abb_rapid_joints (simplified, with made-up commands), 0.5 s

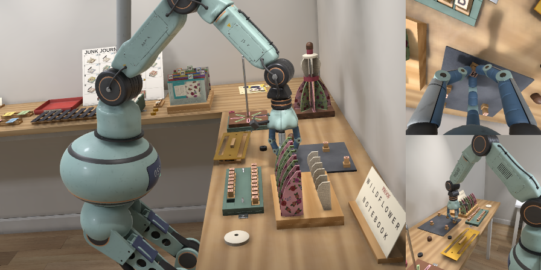R joints 12 31 98 4 41 -99, 482 -105 40, 0 1 -100, 9 100 1, 11, tips 0 -12 147, 12 6 147, -13 6 148. Torso joints 228. Base. Camera 525 -1549 604, -18 93 -31, 98 16 -11
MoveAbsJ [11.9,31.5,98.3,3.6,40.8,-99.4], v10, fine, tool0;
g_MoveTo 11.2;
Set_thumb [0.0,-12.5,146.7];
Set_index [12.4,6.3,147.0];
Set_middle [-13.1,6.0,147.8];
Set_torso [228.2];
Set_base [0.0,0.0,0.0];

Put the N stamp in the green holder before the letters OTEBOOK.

MoveAbsJ [12.1,29.3,98.3,3.5,43.1,-99.5], v40, fine, tool0;
g_MoveTo 0.0;
Set_thumb [0.0,-12.1,146.6];
Set_index [3.8,4.6,143.1];
Set_middle [-2.4,4.4,143.0];
Set_base [0.0,-0.1,0.0];
